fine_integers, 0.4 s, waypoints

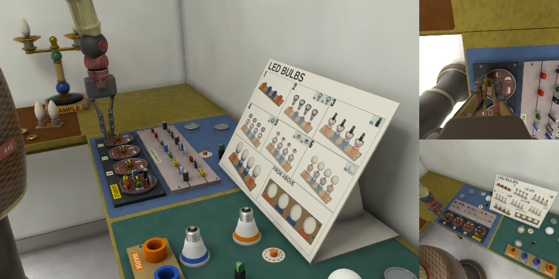R 240 452 831, 0 0 -100, 89 46 0, 8. Base. Camera 735 -705 1286, -13 91 -39, 99 11 -6
23969,45247,83065,16331,26827,-19,824,0,0,0

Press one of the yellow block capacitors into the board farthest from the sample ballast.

23946,45218,82084,16331,26828,-11,0,24,-6,0
